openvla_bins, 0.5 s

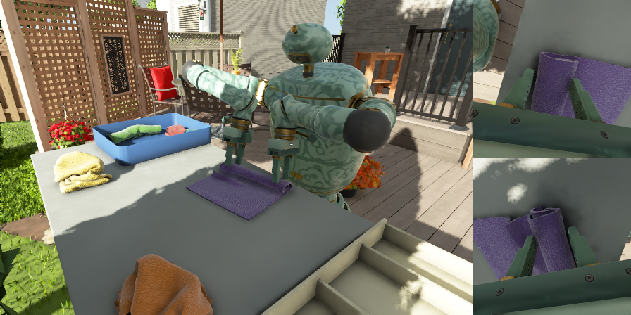R -11 14 963, -17 96 22, 62 -7 78, 47. L 139 61 856, -6 98 17, -64 9 -76, 53. Base. Camera 1232, 1 -92 -39

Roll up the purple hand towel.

127 144 135 125 127 129 98 127 144 134 125 127 130 114 128 128 128
